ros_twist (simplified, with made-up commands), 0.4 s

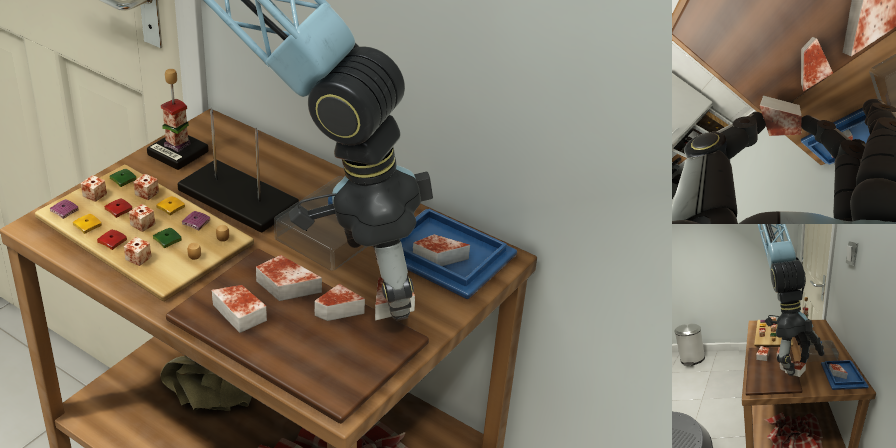R 729 54 80, 17 -6 -98, 34 94 1, 44, tips 0 -35 176, 30 105 171, 0 32 178, -30 106 170. Camera 147 -836 967, 39 70 -60, 87 -49 1

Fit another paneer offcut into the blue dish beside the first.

twist: {linear: {x: 0.096, y: 0.054, z: -0.002}, angular: {x: -0.03, y: 0.01, z: 1.53}}
gripper: {position: 0.029}
thumb: {thumb_x: 0.000, thumb_y: 0.000, thumb_z: 0.000}
index: {index_x: 0.000, index_y: 0.000, index_z: 0.000}
middle: {middle_x: 0.000, middle_y: 0.000, middle_z: 0.000}
ring: {ring_x: 0.000, ring_y: 0.000, ring_z: 0.000}
